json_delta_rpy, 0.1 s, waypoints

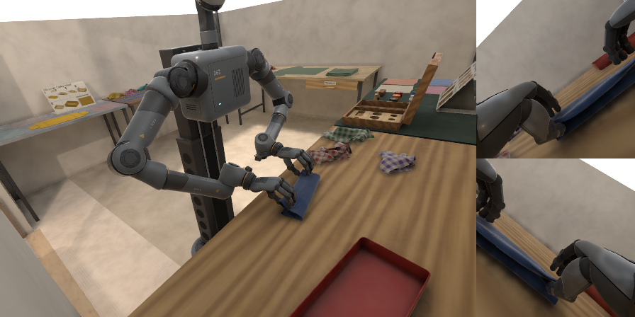R 438 -131 843, 59 14 -80, 78 17 61, 22, tips 17 27 124, 25 67 125, 6 66 125, -14 64 121. L 409 63 842, 60 0 -80, -80 -2 -60, 23, tips 17 -27 123, 25 -67 124, 6 -66 124, -14 -64 121. Base. Camera 749 -716 1379, -58 66 -47, 78 61 -11

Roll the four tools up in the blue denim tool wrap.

{"right": {"position": {"x": -0.1, "y": 0.1, "z": 0.1}, "grip": 0.24, "thumb": {"thumb_x": 0.0, "thumb_y": -1.1, "thumb_z": 0.2}, "index": {"index_x": -0.5, "index_y": 0.3, "index_z": -0.2}, "middle": {"middle_x": 0.0, "middle_y": 0.9, "middle_z": 0.1}, "ring": {"ring_x": -0.4, "ring_y": 2.4, "ring_z": 0.3}}, "left": {"position": {"x": 1.0, "y": 0.5, "z": 0.4}, "thumb": {"thumb_x": 0.2, "thumb_y": 0.1, "thumb_z": 0.1}, "index": {"index_x": 0.0, "index_y": 1.2, "index_z": 0.4}, "middle": {"middle_x": 0.0, "middle_y": -0.6, "middle_z": 0.4}, "ring": {"ring_x": -0.4, "ring_y": -2.4, "ring_z": 0.2}}}
